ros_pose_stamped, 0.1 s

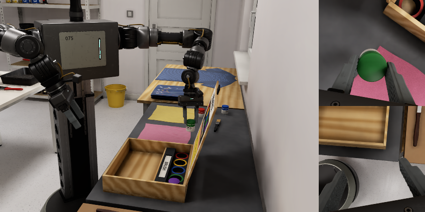R 539 -160 275, 19 43 -88, 91 -42 -1, 80. L 470 387 139, 22 -8 -97, -37 -93 0, 41. Base. Camera 1540 -438 693, -80 49 -34, 51 86 2
right_pose: {position: {x: 0.5387, y: -0.1597, z: 0.2749}, orientation: {x: -0.817, y: -0.523, z: -0.204, w: 0.135}}
right_gripper: {position: 0.0799}
left_pose: {position: {x: 0.4700, y: 0.3869, z: 0.1392}, orientation: {x: 0.975, y: -0.187, z: 0.116, w: 0.020}}
left_gripper: {position: 0.0407}
base: {forward: 0.0000, left: 0.0000, turn_left: 0.000}

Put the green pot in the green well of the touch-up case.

right_pose: {position: {x: 0.5386, y: -0.1599, z: 0.2750}, orientation: {x: -0.816, y: -0.523, z: -0.204, w: 0.136}}
left_pose: {position: {x: 0.5054, y: 0.3415, z: 0.1401}, orientation: {x: 0.974, y: -0.195, z: 0.116, w: 0.021}}
left_gripper: {position: 0.0357}
